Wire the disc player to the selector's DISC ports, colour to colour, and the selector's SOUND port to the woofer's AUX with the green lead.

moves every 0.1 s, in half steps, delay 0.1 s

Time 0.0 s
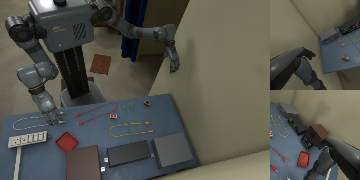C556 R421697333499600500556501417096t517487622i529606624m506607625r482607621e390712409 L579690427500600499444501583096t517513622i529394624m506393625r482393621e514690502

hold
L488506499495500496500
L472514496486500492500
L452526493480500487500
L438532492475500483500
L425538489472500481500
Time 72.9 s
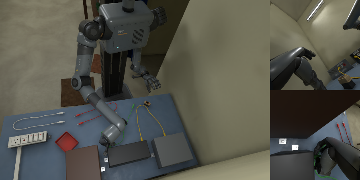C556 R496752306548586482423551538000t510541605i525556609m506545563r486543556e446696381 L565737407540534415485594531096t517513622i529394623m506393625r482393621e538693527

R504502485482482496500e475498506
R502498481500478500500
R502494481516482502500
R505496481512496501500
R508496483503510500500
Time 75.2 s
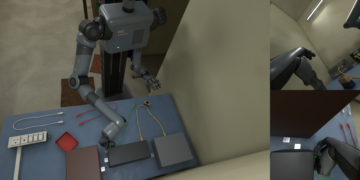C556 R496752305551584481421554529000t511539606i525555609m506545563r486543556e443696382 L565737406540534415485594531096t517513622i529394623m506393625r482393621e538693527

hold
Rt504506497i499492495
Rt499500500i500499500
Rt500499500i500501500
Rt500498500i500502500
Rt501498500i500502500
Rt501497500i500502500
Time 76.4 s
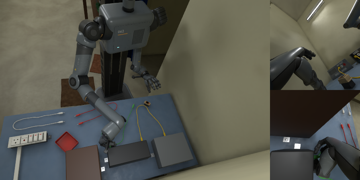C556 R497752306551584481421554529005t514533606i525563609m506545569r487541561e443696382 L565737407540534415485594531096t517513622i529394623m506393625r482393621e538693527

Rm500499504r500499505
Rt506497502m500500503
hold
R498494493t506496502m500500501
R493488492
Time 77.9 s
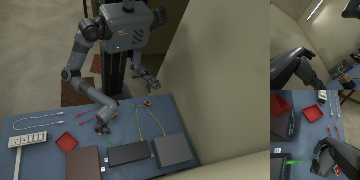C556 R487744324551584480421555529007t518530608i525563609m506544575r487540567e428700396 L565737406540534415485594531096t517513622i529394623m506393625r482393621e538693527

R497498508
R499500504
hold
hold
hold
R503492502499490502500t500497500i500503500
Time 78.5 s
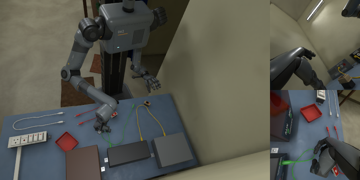C556 R487744326551584481421554529007t517530608i525563609m506544575r487540567e427700398 L565737406540534415485594531096t517513622i529394623m506393625r482393621e538693527

R505482507498478503500
R507476511498470506500
R510476513498466506500
R513476513496464505500
R516478515496464505500
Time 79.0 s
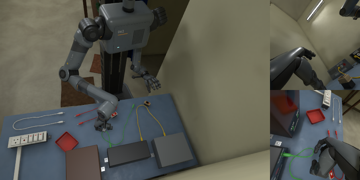C556 R488740328551586490415552512011t517527608i526565609m506544575r487540567e425698396 L565737406540534415485594531096t517513622i529394623m506393625r482393621e538693527

R518480516495464506500
R518480516495464506500e486482486
R518482519493464505500e484482488
R520486520495464503500e487486490
R520488520495464503500e489488491
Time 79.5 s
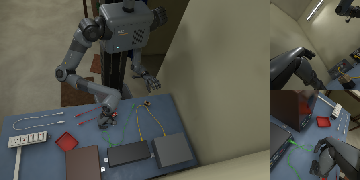C556 R493735333547588502414547480011t517527608i526566609m506544575r487540567e422694393 L565737406540534415485594531096t517513622i529394623m506393625r482393621e538693527

R520488520495464503500
R521490522495464503500
R522492520493464502500
R524494521493464502500
R523496523493464502500
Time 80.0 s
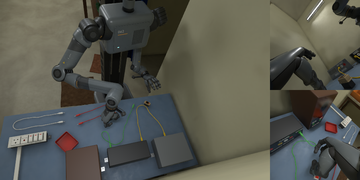C556 R498732339542590513424542450011t517527608i526566609m506544575r487540567e419691390 L565737406540534415485594531096t517513622i529394623m506393625r482393621e538693527

R523496523493464499500
R523498523493464499500
R523500523493464499500e491486493
R525500523493464499500e491486493
R525502523493464499500e494490495
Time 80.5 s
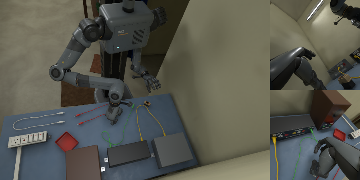C556 R504731345535592520446537425011t517527608i526566609m506544575r487540567e417688389 L565737406540534415485594531096t517513622i529394623m506393625r482393621e538693527

R523504523493464499500e492490497
R524506524494464498500e492492497
R524508524492464497500e494492498
R523510523492464497500
R524510521494466495500
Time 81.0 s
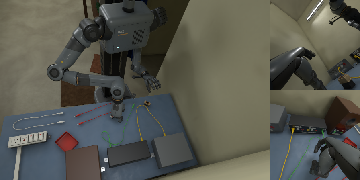C556 R510733352528593524475532409011t517527608i526566609m506544575r487540567e415686388 L565737406540534415485594531096t517513622i529394623m506393625r482393621e538693527

R524512521494466495500
R522512520494464495500
R522514520495464496500
R522516520495464496500
R522516520494464495500
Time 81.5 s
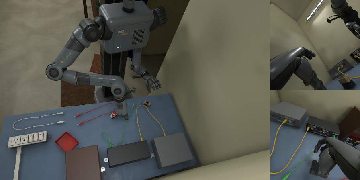C556 R516736358523593528507527404011t517527608i526566609m506544575r487540567e414685388 L565737406540534415485594531096t517513622i529394623m506393625r482393621e538693527

R520518520495464493500
R519520518495464493500
R519522518496464492500e499490492
R519524518496464492500
R516526515498464493500
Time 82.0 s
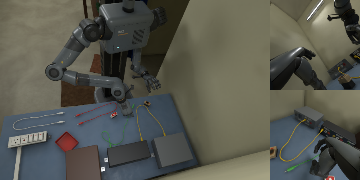C556 R522741363518594530541521411011t517527608i526566609m506544575r487540567e414683386 L565737406540534415485594531096t517513622i529394623m506393625r482393621e538693527

R516526515498466493500
R516526512498466493500
R516526512498466493500
R513526510498470493500
R508524509499478494500
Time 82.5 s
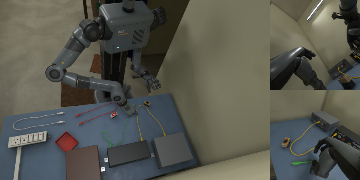C556 R526749367512594533568516429011t517527608i526566609m506544575r487540567e415682383 L565737406540534415485594531096t517513622i529394623m506393625r482393621e538693527

R507522508500486497500
R505516504
R505510504501496498500
hold
R500502500
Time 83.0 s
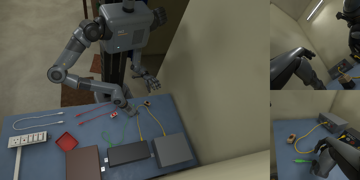C556 R528754368511593534577514438011t517527608i526566609m506544575r487540567e417682382 L565737406540534415485594531096t517513622i529394623m506393625r482393621e538693527

hold
R500500500
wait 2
R503504512t500501500
R506508525t500505499i499496499m500500499r500500499
R508512535t500502500i500498500m500499500r500501500
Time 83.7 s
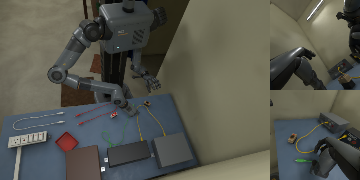C556 R528755370511593534577514438011t517528608i526565609m506544575r487540567e418683382 L565737406540534415485594531096t517513622i529394623m506393625r482393621e538693527

R509518537t500503499i500497499m500500499r500500499
R508524535t501508497i500493497m500500497r500500498
R507528531500502500500t500499500i500499500m500501500r500499500
R505526519t501504498i500495498m500500499r500500499
R503524510t499496502i500504502m500500502r500500502
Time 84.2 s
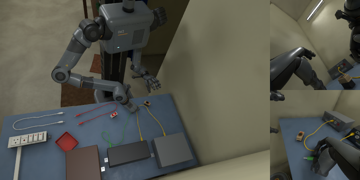C556 R530760379511593534577514438002t518533606i525560607m506544573r487540565e419689388 L565737406540534415485594531096t517513622i529394623m506393625r482393621e538693527

R500520503
R500514500e503502500
R500508500e502498497
Rt500499500i500501501
hold
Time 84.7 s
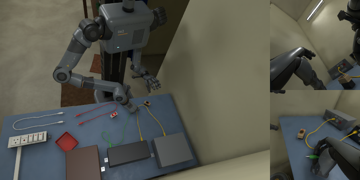C556 R531764379512593534577513438005t517531607i525561608m506544575r487540567e420691389 L565737407540534415485594531096t517513622i529394623m506393625r482393621e538693527

Ri500502502
Rt500504500i500499501
R498504499t500505500i500497501
Rt500505500i500496501
Rt500503500i500496500
Rt500499500i499495500
Rt501501499i500497499r500500499
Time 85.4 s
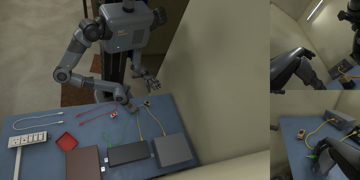C556 R531763379512593534577513438000t517535608i525559609m506544575r487540567e420691389 L565737406540534415485594531096t517513622i529394623m506393625r482393621e538693527

R494504501t501508496i499492495m500500497r500500497
R496498502t502514493i499487492
R497490500t502515493i499487492m500500497r500500497
R500480500t502512494i499489494m500500497r500500497
R500472500t502507497i499493496m500500497r500500497
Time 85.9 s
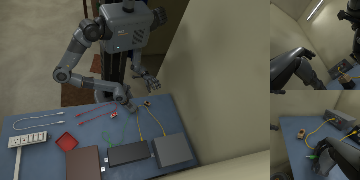C556 R530763379511593534577513438000t516536607i525556608m506544572r487540564e420690389 L565737406540534415485594531096t517513622i529394623m506393625r482393621e538693527

R500466500t503505498i500495497m500500497r500500497
R500466500m500500497r500500497
R500478500m500500497
Rm500500497r500501497
hold
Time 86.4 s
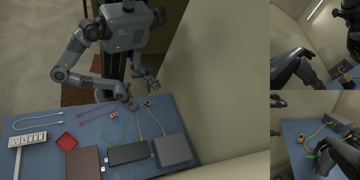C556 R530755379511593534577513437000t517535607i525557608m506544567r487540560e418688387 L565737406540534415485594531096t517513622i529394623m506393625r482393621e538693527

Rt501506497m500500497
R501498498500502500500m500501498r500501499
R498482493498510499500
R496464489498520499500
R492452484498530499500
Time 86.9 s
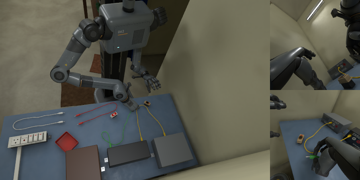C556 R530754379513593533575513435000t516536607i525557608m506545564r487542557e417688388 L565737406540534415485594531096t517513622i529394623m506393625r482393621e538693527

R489446479498536499500
R484444475498538499500t502507497i499493497r500501499
R481446475498538499500t502509496i499492495e485500516
R480450474498536499500t502510495i499490494
R477454474497536498500t503512494i499489493
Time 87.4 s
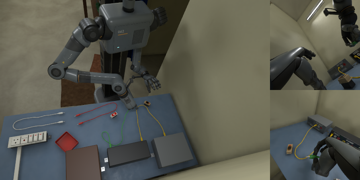C556 R527740373524593526551511415000t516536607i525556608m506545564r486543556e413688393 L565737406540534415485594531096t517513622i529394623m506393625r482393621e538693527

R474458472496538499500t503513494i499488493
R471460472497538500500t504513493i499487492
R467464471497536500500
R465468470497536500500
R464474469497538500500e496502512
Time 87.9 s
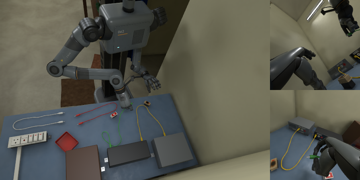C556 R520728365532594514519508402000t515536607i525556608m506545564r486543556e410689398 L565737406540534415485594531096t517513622i529394623m506393625r482393621e538693527

R462476470497538500500e497502510
R459480468497538500500e496504512
R459484468497538500500t504512494i499489493
R458488469497536500500t504513493i499487492
R456492468497536500500
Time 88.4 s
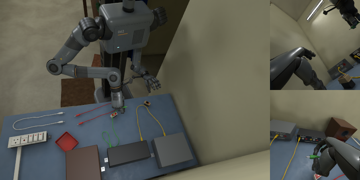C556 R509722356535594499484506401000t515536607i525556608m506545564r486543556e409690402 L565737406540534415485594531096t517513622i529394623m506393625r482393621e538693527

R455494467496538502500t503509496i499491495m500500499
R455498470496538502500t503510495i499490494e505510507
R455502470498538503500t504512494i499489493e506508505
R455506467498538503500t504511495e509510505
R456510468496538502500t503506497i499493496e511512506
